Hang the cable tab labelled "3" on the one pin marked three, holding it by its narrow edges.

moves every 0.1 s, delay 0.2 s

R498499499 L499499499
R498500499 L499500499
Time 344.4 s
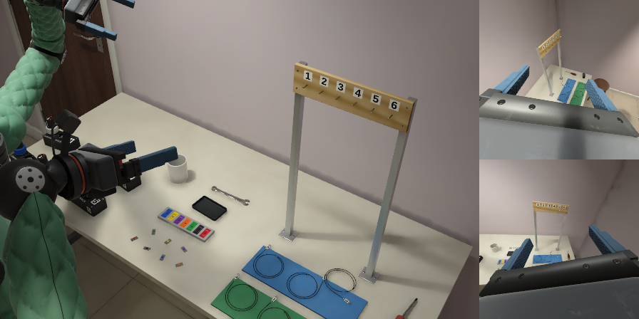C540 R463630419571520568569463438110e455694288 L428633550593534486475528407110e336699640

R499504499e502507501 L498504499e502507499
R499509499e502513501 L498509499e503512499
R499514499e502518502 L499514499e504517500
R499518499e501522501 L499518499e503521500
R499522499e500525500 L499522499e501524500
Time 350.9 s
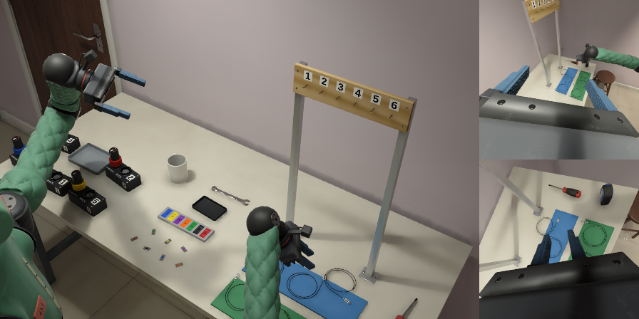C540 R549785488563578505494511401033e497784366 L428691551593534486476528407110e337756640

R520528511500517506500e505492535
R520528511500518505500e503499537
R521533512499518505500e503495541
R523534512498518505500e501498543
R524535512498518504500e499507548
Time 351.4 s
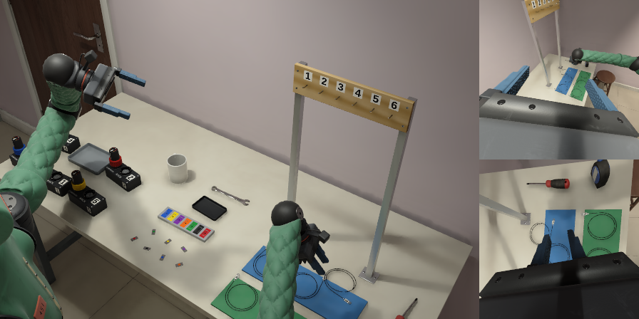C540 R560802495551585485461507408033e500778381 L428691551593534486476528407110e337756640

R524540512498517503500
R525542511498515502500
R522538508499511501500
R517532506500506500500
R512525503
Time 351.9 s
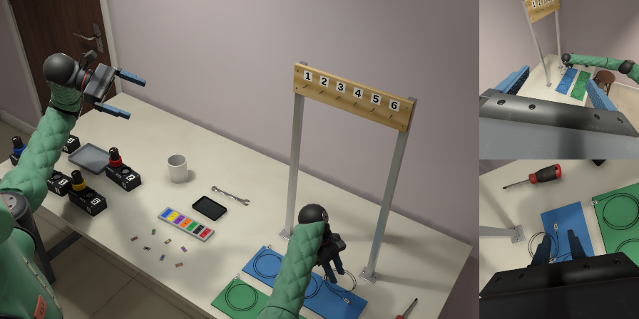C540 R574823502538587468435500424033e499780403 L428691551593534486475528407110e338756640

R508516501
R504507500
hold
R499499499500500500500
hold
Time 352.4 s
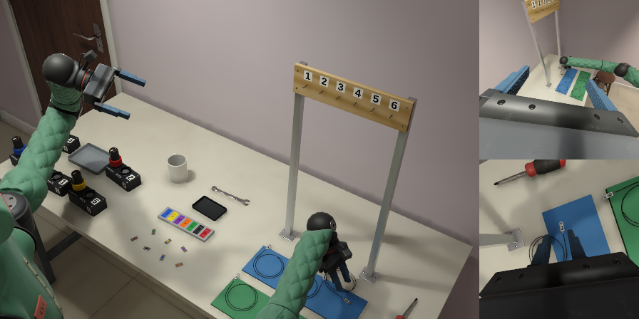C540 R579833503537587466432500427033e497785410 L428691550593534486475528407110e338756640

R500499499500500500488
R501502497
R503505494
R505510490
R506513489500499500500
R506516489
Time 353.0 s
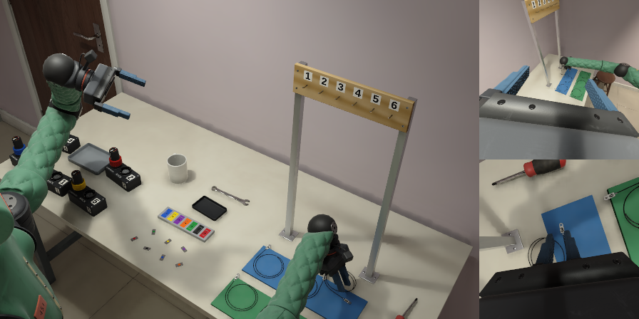C540 R580835502537587466432500427021e497785410 L428691551593534486475528407110e338756640

R505516491
R503514494
R501510496
R500508498
R499507498
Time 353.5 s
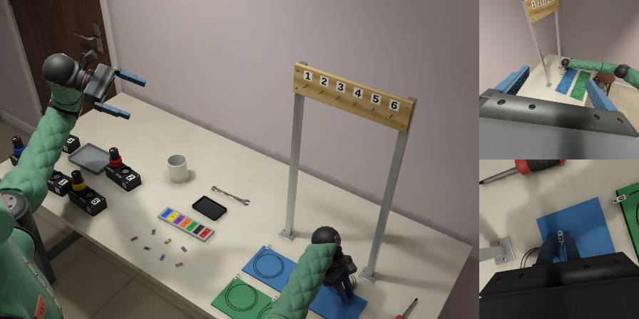C540 R583844498537587466433500426021e496789408 L428691551593534486475528407110e338756640

hold
R499504499500500500479
hold
hold
hold
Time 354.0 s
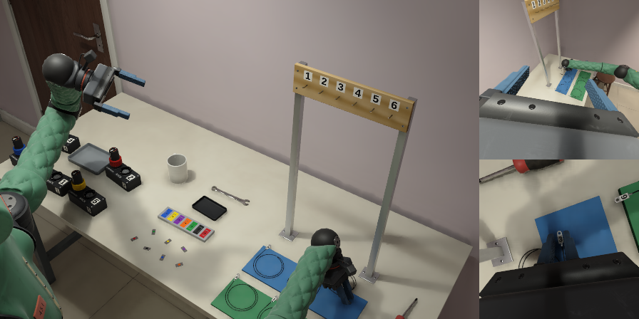C540 R583845498537586466433500426010e496790408 L428691550593534486475528407110e338756640

R499503498
R499499498
R499492498
R499482499
R499472499
R498471499
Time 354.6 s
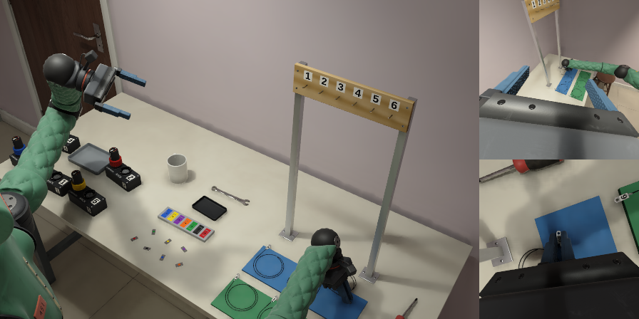C540 R583845498537586466433500426009e496790408 L428691551593534486475528407110e338756640

R499476499
R500486499
hold
hold
hold
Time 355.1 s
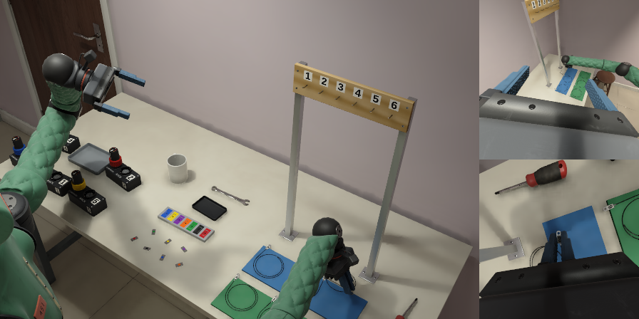C540 R583833498537586466433500426009e498784407 L428690550593534486475528407110e338756640

hold
hold
R498497499
R498496498
hold
hold
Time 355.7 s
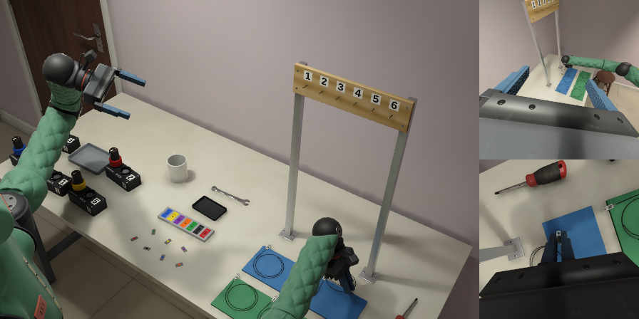C540 R583833498537586466433500426009e498784407 L428691550593534486475528407110e338756640

hold
R499487500501498499500
R500474500502495498500
R500458501504491497500
R500449501505487495500
R501445502506485494500
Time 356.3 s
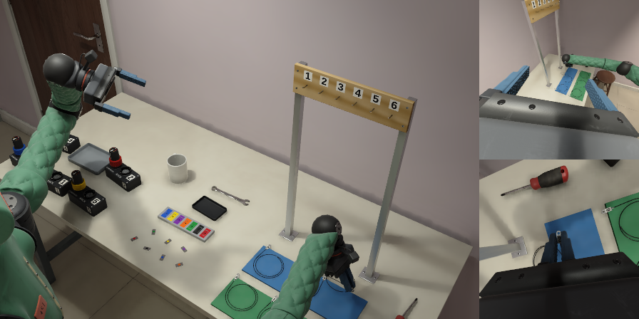C540 R583830498539586467434501425009e498782405 L428691551593534486475528407110e338756640

R500448503506484493500
R500451505506484492500
R500453505505484492500
R499454504505483491500
R498456504505484491500
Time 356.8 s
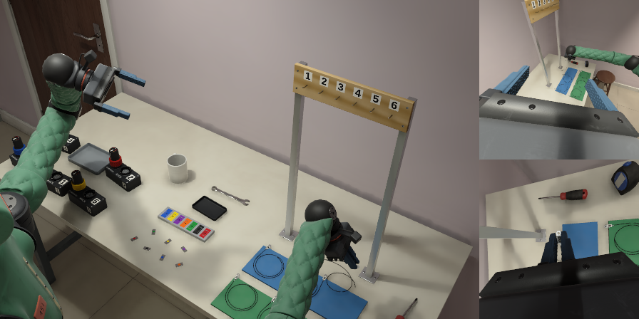C540 R583801500555583490459516410009e500772391 L428691550593534486475528407110e337756640

R497458504505485490500
R497459505504484490500
R497460505504484489500
R496458506504485488500
R495459506504485488500
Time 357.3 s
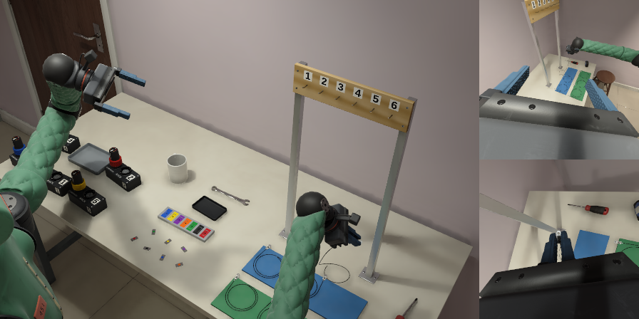C540 R583779503568572514490528404009e500765379 L428691550593534486475528407110e337756640

R494459506504485488500
R494460505504486487500
R492461507504487487500
R491460507504487486500e499496492
R491460508504487486500e499495493
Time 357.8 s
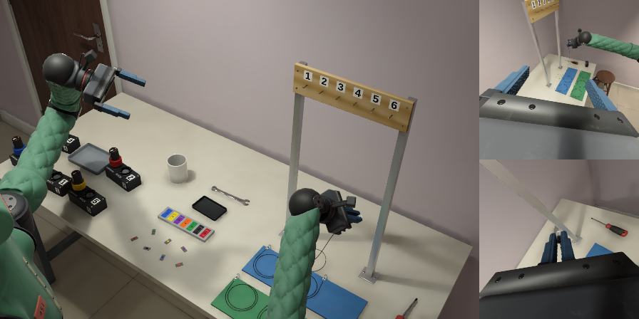C540 R580758507575554538523533408009e500762371 L428691550593534486475528407110e337756640

R489459508504487486500e499496494
R487459509503488485500e499499496
R486459509503489484500e500498500
R484459511504489484500e500497500
R481458512504489484500
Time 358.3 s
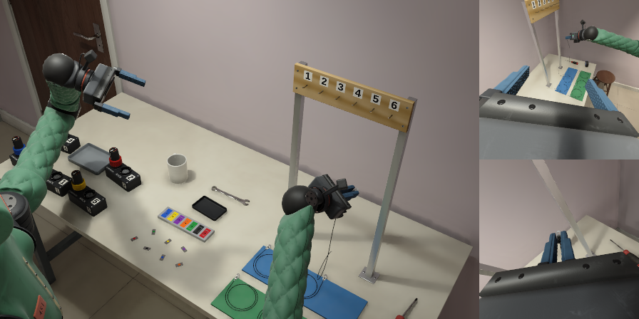C540 R575737512575532558551528419009e499759365 L428691550593534486475528407110e337756640

R479459513504490484500
R477458516504491484500
R476454518505491484500e502497512
R477453520505492484500e503493518
R478450521504493484500e503491521 Le502504500
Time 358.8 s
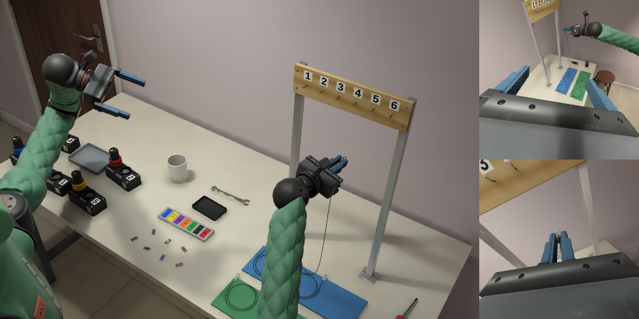C540 R565715519568506573572515432009e499757365 L428691550593534486475528407110e337756640

R483454521503495488500e503490526
R489461520503496492500e502487525 L499499498
R496468519502498495500
R500476516
R503483512
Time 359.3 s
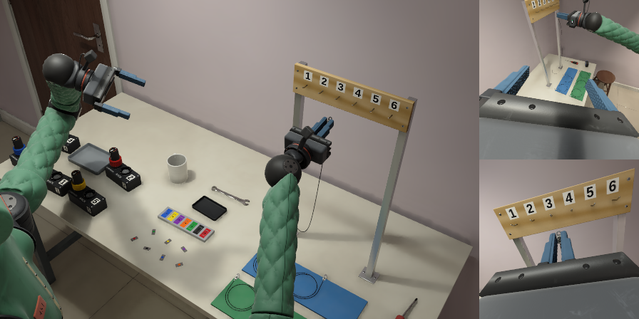C540 R556692531558486580581501441009e499750374 L428691551593534486475528407110e337756640

R503488508
R502494503
hold
hold
hold
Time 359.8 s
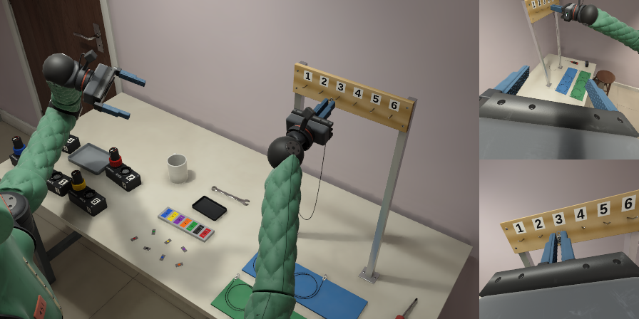C540 R557685538558485580581500442009e499745381 L428691551593534486475528407110e338756640

hold
hold
hold
hold
hold
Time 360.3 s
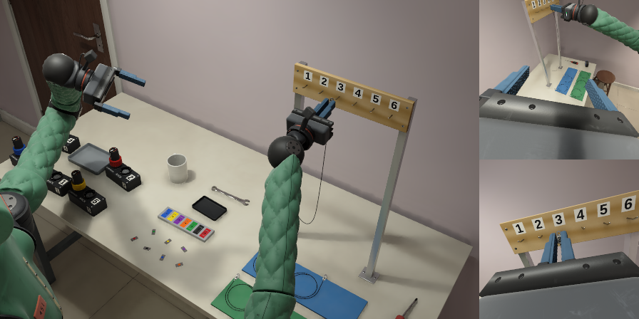C540 R557685538558485580581500442009e499745381 L428691551593534486475528407110e338756640

hold
hold
hold
hold
hold
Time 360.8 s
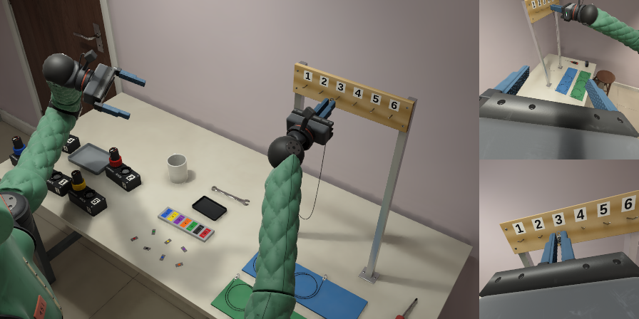C540 R557685538558485580581500442009e499745381 L428691550593534486475528407110e338756640

hold
hold
hold
R500498499
R501498499
R502499500
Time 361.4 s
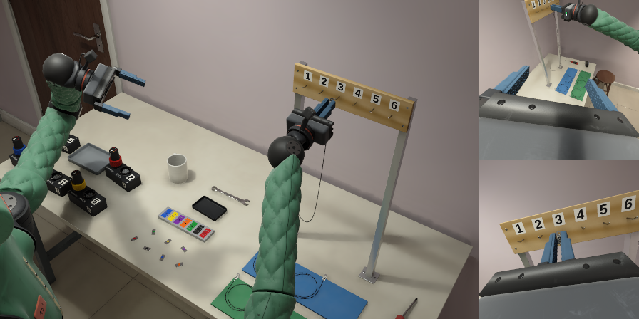C540 R557685538558485580581500442009e499745381 L428691551593534486475528407110e338756640

R502499501501500500500
R502499501
R502499500
R501500500
R501501501
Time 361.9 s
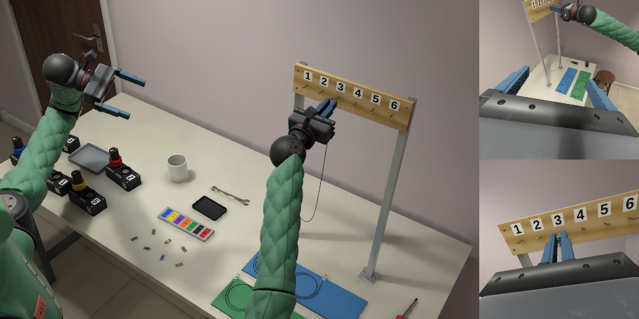C540 R559685539558484580581500442009e500745383 L428691551593534486475528407110e338756640

R501501501
R501501501
R501501502
R501500502501500499500
R501500502502500499500
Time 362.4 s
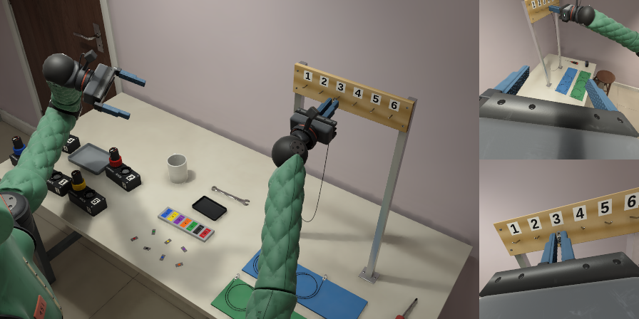C540 R560686540558484580581500441009e500746384 L428691550593534486475528407110e338756640

R501501501502500499500
R502500501502500498500e501508510
R502499501502500498500
R501498501502500499500
R500498501
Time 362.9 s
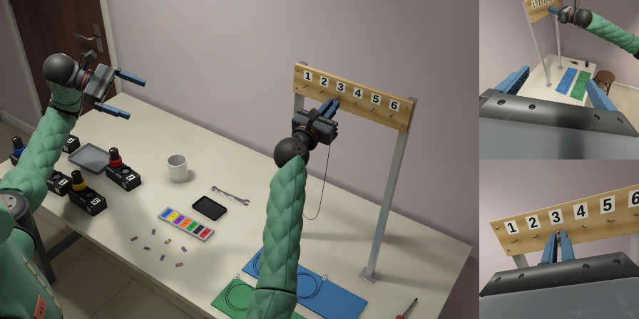C540 R561687542557481580581500442009e500750387 L428691551593534486475528407110e338756640

R500498500
hold
hold
hold
hold
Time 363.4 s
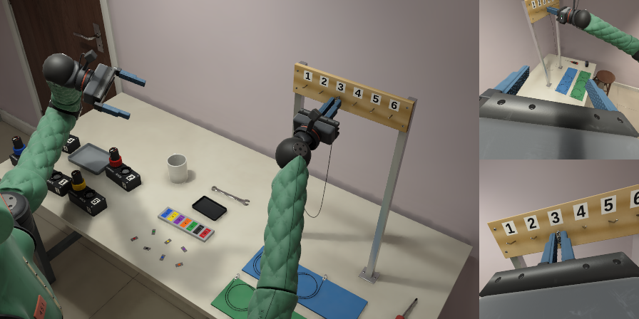C540 R562687543557479579581500441009e500751389 L428691551593534486475528407110e338756640

hold
hold
hold
hold
hold
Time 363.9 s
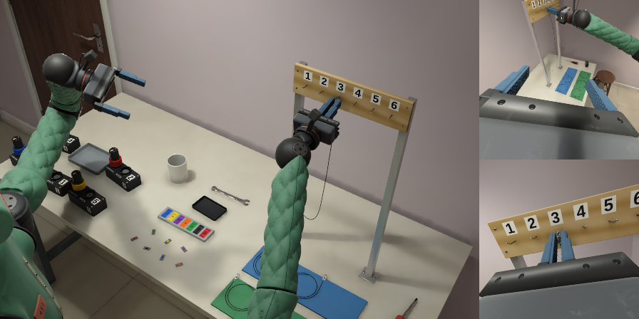C540 R562687543557479579581500442009e500751389 L428691550593534486475528407110e338756640

hold
hold
hold
hold
hold
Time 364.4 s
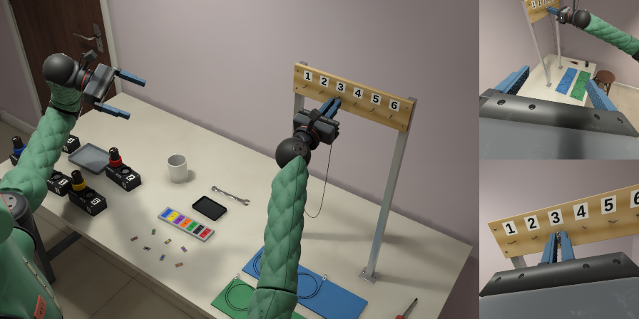C540 R562687543557479579581500442009e500751389 L428691550593534486475528407110e338756640

hold
hold
hold
hold
hold
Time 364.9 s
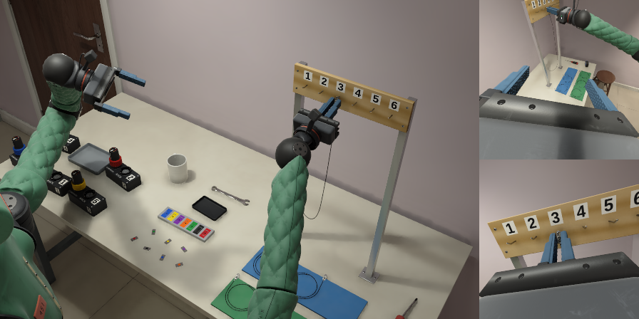C540 R562687543557479579581500442009e500751389 L428691550593534486475528407110e338756640

R499498498500500500527
hold
hold
hold
hold
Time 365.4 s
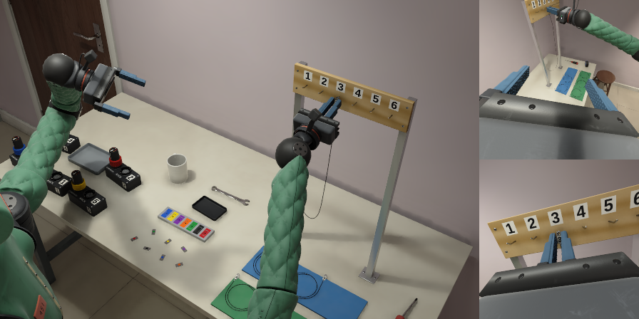C540 R562687543557480579581500442021e500751389 L428691550593534486475528407110e338756640

hold
R496499496
R492500490
R488500482
R483501474e500509481
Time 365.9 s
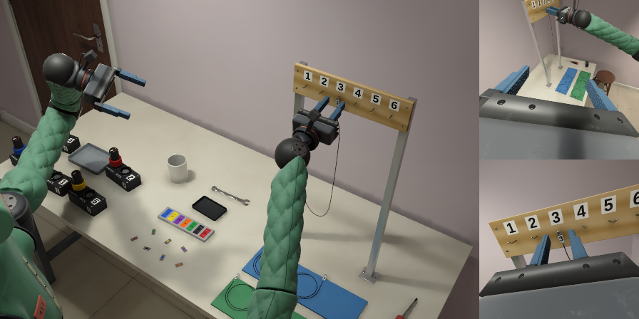C540 R561687543557480579581500442036e500751388 L428691551593534486475528407110e338756640

R477502467e499509473
R472503461e497509463
R471503461e496509463
R475502467
R484502479
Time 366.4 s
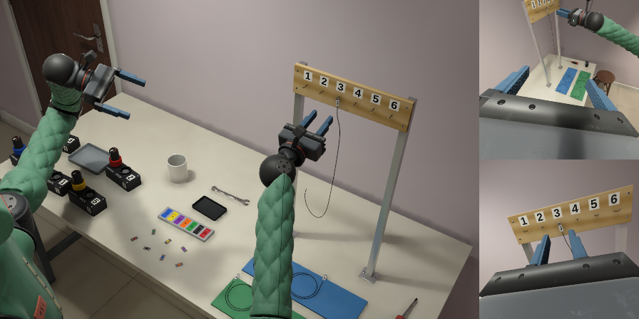C540 R550689527557479579581500441036e500755374 L428691550593534486475528407110e338756640

R493501491
hold
hold
hold
hold
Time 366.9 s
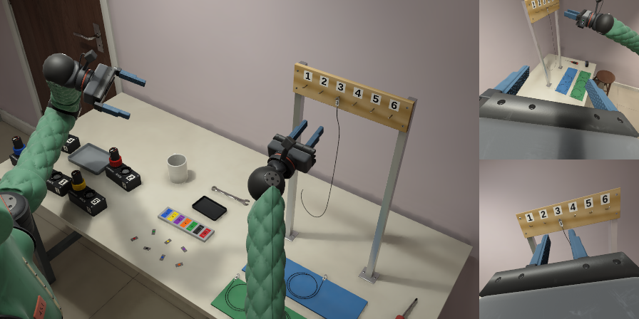C540 R545690520557480579581500441036e498757364 L428691551593534486475528407110e337756640

hold
R498498498
hold
R499498498
hold
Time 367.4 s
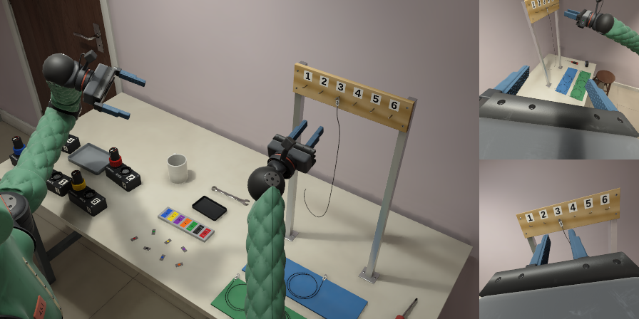C540 R545690519557480579581500442036e498757364 L428691550593534486475528407110e337756640

hold
hold
hold
hold
hold
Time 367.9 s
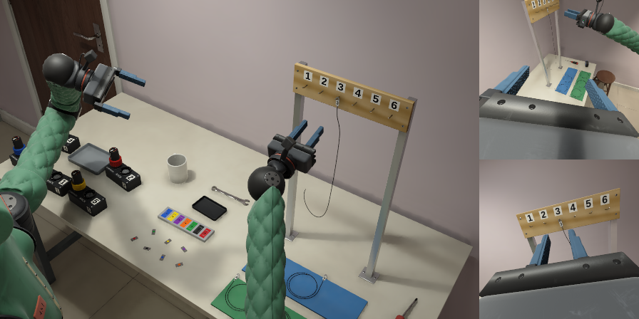C540 R545690519557480579581500442036e498757364 L428691550593534486475528407110e337756640

hold
hold
hold
hold
hold
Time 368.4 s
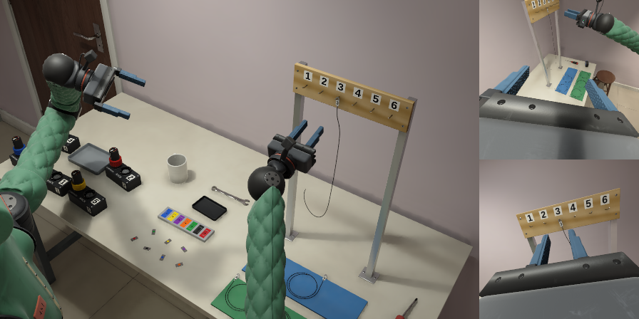C540 R545690519557480579581500442036e498757364 L428691550593534486475528407110e337756640

done
